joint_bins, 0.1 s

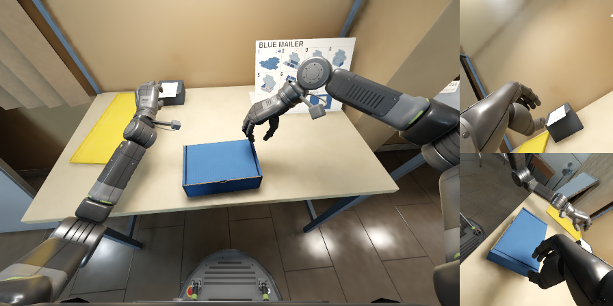R joints 87 41 -80 94 109 -67 -44, 475 -90 930, -1 0 -100, -4 100 0, 26, tips 15 26 124, 21 68 125, 4 68 125, -13 68 121, -27 70 109. L joints 32 27 -23 92 -28 -29 58, 686 270 928, 82 6 -56, -56 -4 -83, 26, tips 15 -27 124, 21 -67 126, 4 -67 125, -12 -68 121, -28 -70 109. Torso joints 256. Base. Head 0 49. Camera 111 3 1336, 60 0 -80, 0 -100 0

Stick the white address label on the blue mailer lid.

128 129 128 130 128 128 129 71 128 128 128 128 128 128 128 128 128 128 128 128 128 128 128 127 128 128 130 128 127 128 69 128 128 128 128 128 128 128 128 128 128 128 128 128 128 128 128 134 131 128 128 128
